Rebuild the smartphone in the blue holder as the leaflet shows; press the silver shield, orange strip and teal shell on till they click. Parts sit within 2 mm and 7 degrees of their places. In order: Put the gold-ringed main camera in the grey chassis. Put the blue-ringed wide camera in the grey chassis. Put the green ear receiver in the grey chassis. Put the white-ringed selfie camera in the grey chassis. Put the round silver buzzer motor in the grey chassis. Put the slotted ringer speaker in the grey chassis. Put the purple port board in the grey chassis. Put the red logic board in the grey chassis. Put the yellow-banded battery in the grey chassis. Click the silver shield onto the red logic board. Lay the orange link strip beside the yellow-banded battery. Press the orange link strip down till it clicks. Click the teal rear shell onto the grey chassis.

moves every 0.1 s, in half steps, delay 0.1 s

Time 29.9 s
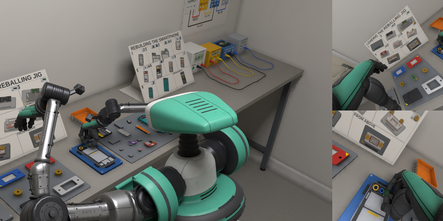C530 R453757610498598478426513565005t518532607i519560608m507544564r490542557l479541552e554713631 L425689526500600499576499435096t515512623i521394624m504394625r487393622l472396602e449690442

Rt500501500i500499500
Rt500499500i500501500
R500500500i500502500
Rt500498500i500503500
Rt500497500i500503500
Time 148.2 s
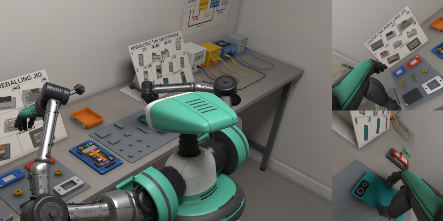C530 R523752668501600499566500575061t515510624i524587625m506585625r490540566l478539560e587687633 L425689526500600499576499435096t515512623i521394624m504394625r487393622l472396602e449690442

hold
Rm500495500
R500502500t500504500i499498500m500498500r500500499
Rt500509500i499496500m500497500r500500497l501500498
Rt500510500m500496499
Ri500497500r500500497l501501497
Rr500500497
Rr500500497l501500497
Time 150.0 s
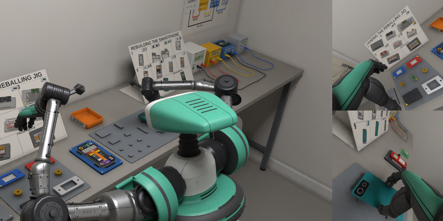C530 R521744666501600499566500575058t515512625i524583625m506586625r490542556l478542552e587685633 L425689526500600499576499435096t515512623i521394624m504394625r487393622l472396602e449690442

R455476446r500502499e460474493
R440490431
R433496422
R431500416
R431502416e427486484
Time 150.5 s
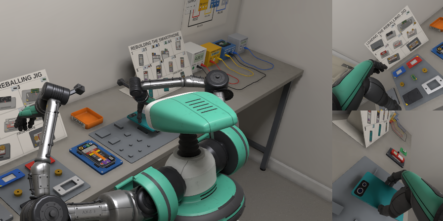C530 R506742649501600499566500575058t515512625i524583625m506586625r490543556l478542551e573680631 L425689526500600499576499435096t515512623i521394624m504394625r487393622l472396602e449690442

R431500418e424480475
R429500416e421474465
R429500416e423478461
R431500418e422478453
R431498418e424480447
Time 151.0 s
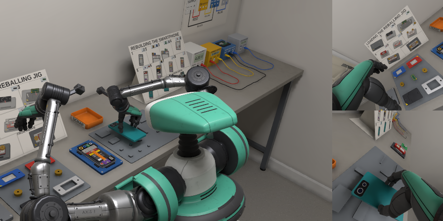C530 R488742626501600499566500575058t515512625i524583625m506586625r490543556l478542551e551674621 L425689526500600499576499435096t515512623i521394624m504394625r487393622l472396602e449690442

R431498418e426490445
R431500416
R431502418
R435502422
R442506431
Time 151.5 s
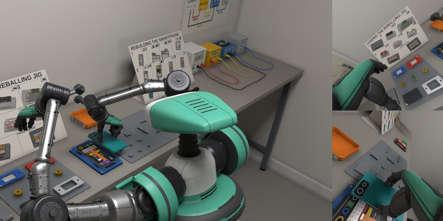C530 R468742603501600499566500575058t515512625i524583625m506586625r490543556l478542551e531676606 L425689526500600499576499435096t515512623i521394624m504394625r487393622l472396602e449690442

R458518450
R476528472e475532488
R491524489
R498516498500500502500
hold
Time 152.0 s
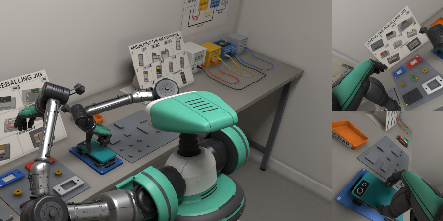C530 R463748597501600499566500575058t515512625i524583625m506586625r490543556l478542551e524682601 L425689526500600499576499435096t515512623i521394624m504394625r487393622l472396602e450690442

hold
hold
R502500498502500502500
R502502496
R502506498502502502500
R500512498
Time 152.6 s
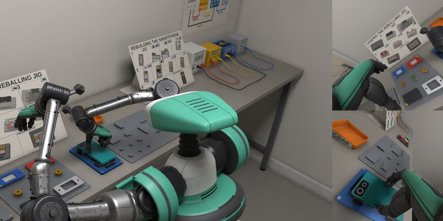C530 R463748597499600500566500575058t515512625i524583625m506586625r490543556l478542551e525682601 L425689526500600499576499435096t515512623i521394624m504394625r487393622l472396602e450690442

R500514500
R500512500
R500508500
R500506500
hold
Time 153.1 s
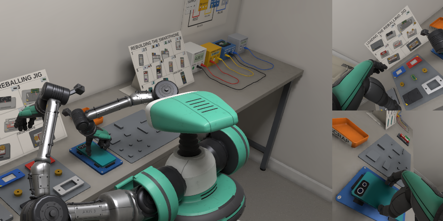C530 R463751597499600501567500574058t515512625i524583625m506586625r490543556l478542551e524684602 L425689526500600499576499435096t515512623i521394624m504394625r487393622l472396602e450690442

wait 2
R500506498
R500508498
R500514500
R500520500
R500526500
R500530500e497520508
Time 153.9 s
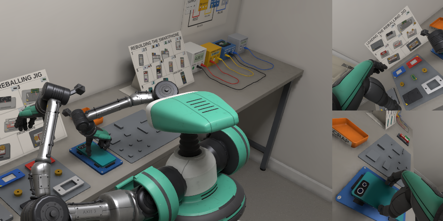C530 R463751597499600501567500574058t515511624i524583625m506586625r490543556l478542551e524684602 L425689526500600499576500435096t515512623i521394624m504394625r487393622l472396602e450690441

R500532500
R500530500498498500500
hold
hold
hold
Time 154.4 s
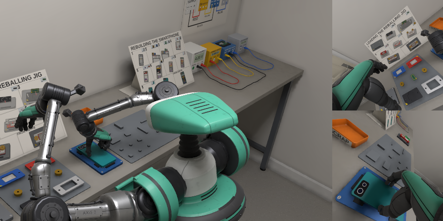C530 R463752597498600502567500575058t515511624i524583625m506585624r490543556l478542551e524685602 L426689526500600499576500435096t515512623i521394624m504394625r487393622l472396602e449690442

R498526500
R498518500
R500510500
R500504500
R500502500
R500500500
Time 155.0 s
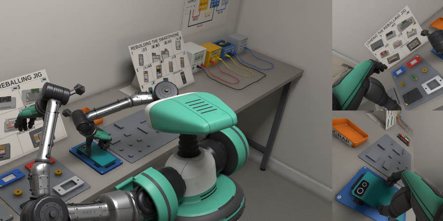C530 R463751597499600502566500575058t515511624i523583625m506586625r490543556l478542551e524685602 L425689526500600499576499435096t515512623i521394624m504394625r487393622l472396602e449690442

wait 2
Rm500494500
R500502500t500504500i500501500m500496500r500499502l501499501
Rt500498500i500503500m500500501r500499504l501499504
Rt500494500i500505500m500503500r500498508l500499505
Rt500493500i500505500r500499505l500499504
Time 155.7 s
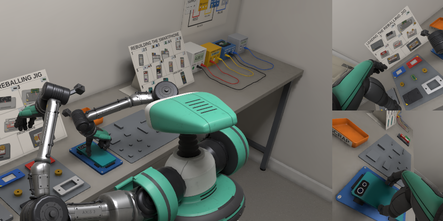C530 R463751597499600501566500575060t515511625i523586625m506586625r490542560l479540555e524685602 L425689526500600499576500435096t515512623i521394624m504394625r487393622l472396602e449690442

Rt500492500m500504500
Rr500500502l500500502
Rm500502500
Rt500500499r500500502
Rt500501500m500499500r500500502l501500501
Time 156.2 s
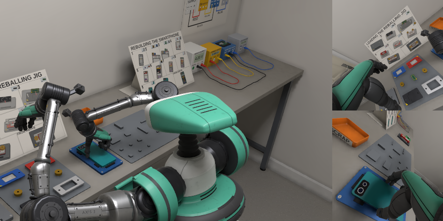C530 R463751597499600501566500575070t515504624i523588625m506590625r490541565l478540558e524685603 L425689526500600499576499435096t515512623i521394624m504394625r487393622l472396602e449690442

Rm500499500
Rt500501500r500499501
Rl500499501
hold
hold
Ri501501500
R502502500
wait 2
Ri499500500
hold
R500494500
R500486500i500499500m500499500e501486494
R502468500t500495500i500505500m500505500e507472491
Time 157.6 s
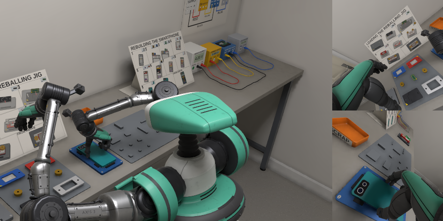C530 R463751597499600501566500575070t515504624i523589625m506589625r490540566l478539559e525684602 L425689526500600499576499435096t515512623i521394624m504394625r487393622l472396602e449690442

R504444498t500489500i500511500m500511500e507462487
R516430495t500485499i500515499m500516500e521446488
R535424491t500488499i500511499m500513500e537428489
R555432487i500506499m500507500e546430498
R568446484e552436501
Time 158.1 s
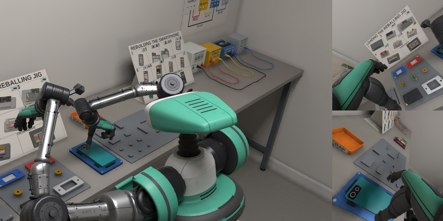C530 R468735595498600501566501575096t515489623i524605624m506605625r490540566l478539559e532669600 L425689526500600499576499435096t515512623i521394624m504394625r487393622l472396602e449690442

R560466485e546448498
R541486490e528470498
R523498494
hold
R502500500
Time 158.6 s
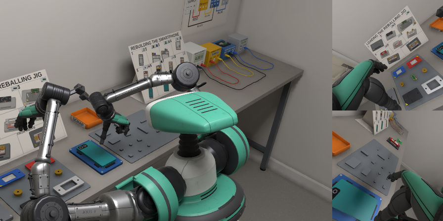C530 R479729593498600501566501575096t515488623i524606624m506606625r490540566l478539559e540661601 L425689526500600499576499435096t515512623i521394624m504394625r487393622l472396602e449690442

hold
hold
hold
hold
hold
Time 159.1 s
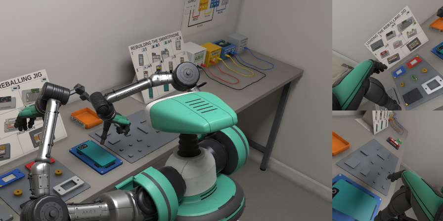C530 R480729593498600501566501575096t515488623i524606624m506606625r490540566l478539559e540661601 L425689526500600499576499435096t515512623i521394624m504394625r487393622l472396602e449690442

hold
hold
hold
hold
hold
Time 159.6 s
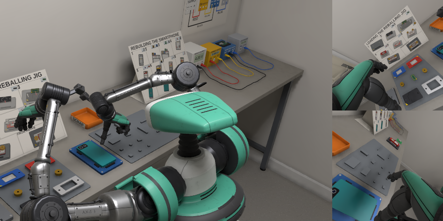C530 R480729593498600501566501575096t515488623i524606624m506606625r490540566l478539559e540661601 L425689526500600499576499435096t515512623i521394624m504394625r487393622l472396602e449690442

done
